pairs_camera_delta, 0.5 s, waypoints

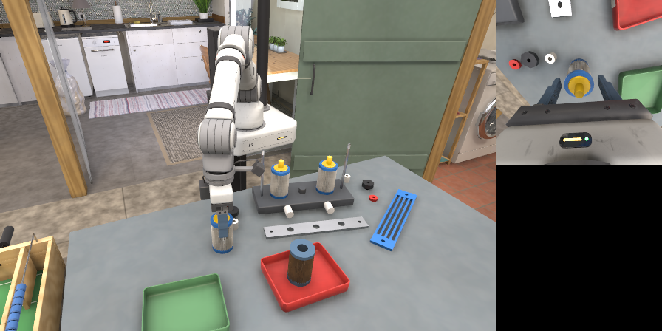R -64 133 754, -1 86 51, 16 50 -85, 72. Camera 583, 0 -86 -51

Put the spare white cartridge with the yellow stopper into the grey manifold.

position x=+0 y=+3 z=+2 grip=-40
